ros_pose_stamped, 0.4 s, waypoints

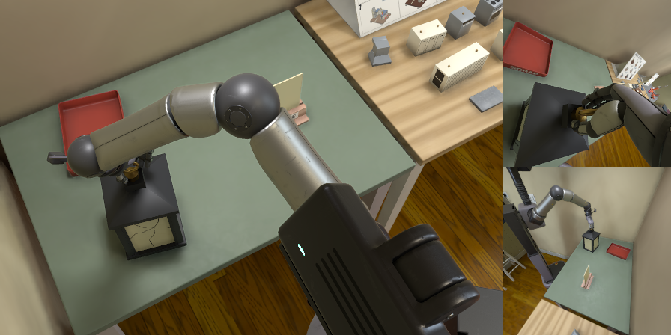R 505 -323 1059, 2 8 -100, -21 -97 -9, 33, tips 13 19 104, 18 63 105, 3 64 105, -10 67 102. Base. Camera 158 178 2002, 10 -50 -86, -98 -18 -1
pose: {position: {x: 0.5049, y: -0.3234, z: 1.0589}, orientation: {x: -0.993, y: 0.108, z: -0.005, w: 0.042}}
gripper: {position: 0.0327}
thumb: {thumb_x: 0.0131, thumb_y: 0.0185, thumb_z: 0.1041}
index: {index_x: 0.0176, index_y: 0.0635, index_z: 0.1052}
middle: {middle_x: 0.0035, middle_y: 0.0641, middle_z: 0.1049}
ring: {ring_x: -0.0103, ring_y: 0.0675, ring_z: 0.1023}
base: {forward: 0.0000, left: 0.0000, turn_left: 0.000}

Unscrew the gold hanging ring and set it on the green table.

pose: {position: {x: 0.5051, y: -0.3231, z: 1.0585}, orientation: {x: -0.993, y: 0.108, z: -0.006, w: 0.043}}
gripper: {position: 0.0389}
thumb: {thumb_x: 0.0128, thumb_y: 0.0152, thumb_z: 0.1045}
index: {index_x: 0.0176, index_y: 0.0636, index_z: 0.1054}
middle: {middle_x: 0.0035, middle_y: 0.0648, middle_z: 0.1051}
ring: {ring_x: -0.0104, ring_y: 0.0654, ring_z: 0.1023}
